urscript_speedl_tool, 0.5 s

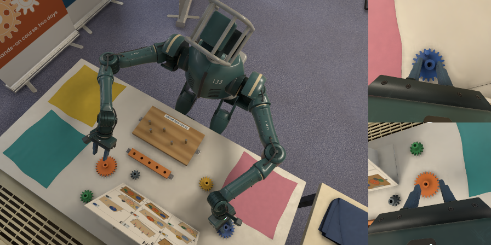R -323 1052 326, -27 84 -47, -86 1 51, 47. L 251 1128 27, 33 85 -42, -78 -1 -62, 35. Base. Camera 1955, 5 90 43, 100 -6 0

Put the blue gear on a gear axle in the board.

speedl(in_tool([0.000, 0.000, 0.000, 0.00, 0.00, 0.00]), a=5) # right
rq_move(147) # right
speedl(in_tool([0.005, 0.000, -0.007, 0.00, 0.00, 0.00]), a=5) # left
rq_move(253) # left
set_base([0.000, 0.000, 0.000])
